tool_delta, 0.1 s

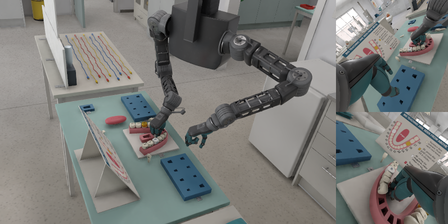R 37 1048 1329, -6 100 -7, -68 -9 -73, 0, tips 14 43 124, 23 48 125, 7 45 63, -10 43 56. L 207 908 1115, -1 100 0, 100 1 -8, 29, tips 15 -16 125, 15 -76 126, 7 -44 75, -10 -40 66. Base. Camera 1082, 5 55 83, 100 -9 0

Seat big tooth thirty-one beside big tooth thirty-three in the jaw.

R501504501500499509500t502511496i497490495m500500500r500500501 L500500500500500500501t500500500i500500500m500500500r500501499
